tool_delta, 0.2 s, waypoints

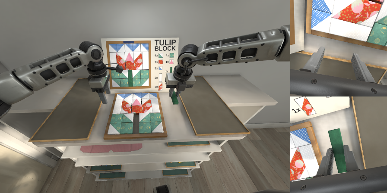R 144 340 390, -1 98 20, 100 0 2, 23. L -187 337 372, 0 100 0, 4 0 -100, 60. Base. Head -11 42. Camera 410, 0 67 74, 100 0 0

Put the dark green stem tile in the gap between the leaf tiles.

R467449493500499499488 L470501495500500500500 B500500500 E501500
